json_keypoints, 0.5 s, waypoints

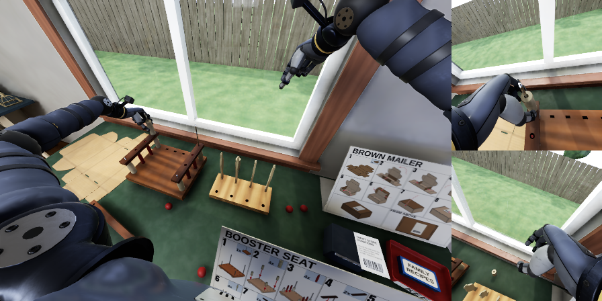R 646 73 491, -1 38 -92, 99 11 3, 25, tips 15 19 124, 15 74 125, 6 43 74, -10 40 66, -22 39 60. L 544 653 209, 18 -32 -93, -89 -45 -1, 25, tips 15 -20 124, 16 -74 126, 6 -44 72, -10 -41 62, -21 -39 56. Base. Head 24 46. Camera 124 34 680, 64 29 -71, 41 -91 0
{"right": {"points": [647.2, 26.7, 602.2, 623.3, 70.2, 490.6, 668.3, 75.4, 492.2], "thumb": [14.8, 18.6, 123.9], "index": [14.7, 74.5, 125.3], "middle": [6.5, 43.1, 73.8], "ring": [-9.7, 39.9, 65.9], "little": [-21.6, 38.8, 59.8]}, "left": {"points": [522.6, 692.1, 320.9, 523.7, 643.1, 209.1, 563.7, 663.1, 209.7], "thumb": [15.2, -19.5, 124.4], "index": [15.5, -74.4, 125.5], "middle": [6.4, -43.9, 71.9], "ring": [-9.7, -40.7, 61.8], "little": [-21.4, -39.4, 56.1]}, "base": [0.0, 0.0, 0.000], "head": [0.426, 0.796]}

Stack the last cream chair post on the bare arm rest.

{"right": {"points": [647.2, 26.6, 602.1, 623.3, 70.2, 490.6, 668.3, 75.3, 492.2], "thumb": [14.9, 18.5, 123.9], "index": [14.5, 74.5, 125.3], "middle": [6.5, 43.9, 73.0], "ring": [-9.8, 40.3, 66.2], "little": [-21.1, 39.3, 59.4]}, "left": {"points": [519.6, 697.2, 336.6, 520.5, 648.1, 224.7, 560.9, 668.2, 225.3], "thumb": [15.1, -19.4, 124.4], "index": [15.5, -74.5, 125.5], "middle": [6.4, -43.5, 74.2], "ring": [-9.7, -40.8, 65.8], "little": [-21.6, -39.5, 59.5]}, "base": [-0.1, 0.0, -0.001]}
